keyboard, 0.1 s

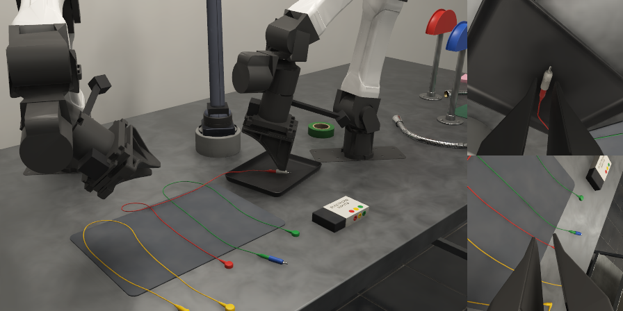R -125 332 721, 67 69 26, 73 -69 -4, 16. L 100 434 952, -19 98 6, -18 2 -98, 17. Camera 461, 0 40 92, 100 0 0

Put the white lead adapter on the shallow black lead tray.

L> d1 r15 s3
